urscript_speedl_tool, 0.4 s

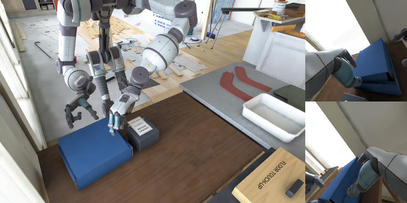R -318 626 641, 57 34 -74, -75 -15 -65, 70, tips 21 -3 153, 21 119 155, 8 55 93. L -141 606 575, -12 95 -28, 38 31 87, 26, tips 21 -26 153, 22 -90 155, 9 -54 93. Base. Camera 736, 2 61 79, 100 -3 0

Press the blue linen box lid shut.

speedl(in_tool([0.023, -0.051, -0.013, 0.00, 0.02, -0.43]), a=5) # right
rq_move(153) # right
set_thumb([0.001, 0.035, 0.000]) # right
set_index([0.000, -0.034, 0.000]) # right
set_middle([0.000, 0.000, 0.000]) # right
speedl(in_tool([0.015, -0.037, -0.013, -0.05, -0.02, -0.04]), a=5) # left
rq_move(222) # left
set_thumb([0.000, -0.009, 0.000]) # left
set_index([0.003, 0.017, 0.000]) # left
set_middle([0.000, 0.000, 0.000]) # left
set_base([0.000, 0.000, 0.000])
